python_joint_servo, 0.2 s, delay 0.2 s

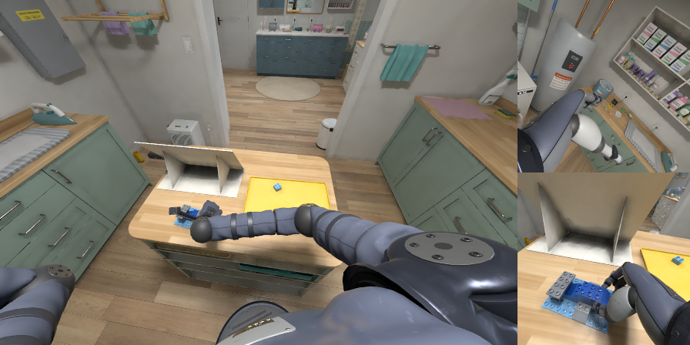R joints 40 9 -78 87 -5 -82 127, 535 48 62, 32 37 -87, 77 -64 1, 14, tips 16 27 124, 15 67 125, 7 45 63, -10 43 56, -22 42 51. L joints 52 16 32 133 -31 -102 65, 410 560 571, 89 35 -29, 38 -93 4, 96, tips 15 12 123, 21 -106 124, 4 -106 125, -13 -107 122, -28 -104 102. Torso joints 865. Base. Head -23 47. Camera 119 -32 706, 63 -26 -73, -38 -92 0
right.servo_j([0.702, 0.159, -1.368, 1.518, -0.081, -1.435, 2.216])
right.gripper.move(0.014)
right.move_thumb(0.016, 0.027, 0.124)
right.move_index(0.015, 0.067, 0.125)
right.move_middle(0.007, 0.045, 0.063)
right.move_ring(-0.010, 0.043, 0.056)
right.move_little(-0.022, 0.042, 0.051)
left.servo_j([0.916, 0.286, 0.553, 2.321, -0.543, -1.782, 1.126])
left.gripper.move(0.096)
left.move_thumb(0.015, 0.012, 0.123)
left.move_index(0.021, -0.106, 0.124)
left.move_middle(0.004, -0.106, 0.125)
left.move_ring(-0.013, -0.107, 0.122)
left.move_little(-0.028, -0.104, 0.102)
torso.move(0.865)
base.move(0.000, 0.000, 0.000)
head.move(-0.395, 0.826)

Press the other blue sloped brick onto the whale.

right.servo_j([0.701, 0.155, -1.363, 1.517, -0.066, -1.450, 2.203])
right.gripper.move(0.015)
right.move_thumb(0.016, 0.025, 0.124)
right.move_index(0.015, 0.068, 0.125)
right.move_ring(-0.010, 0.044, 0.055)
right.move_little(-0.021, 0.041, 0.051)
left.servo_j([0.919, 0.287, 0.550, 2.319, -0.545, -1.785, 1.126])
torso.move(0.864)
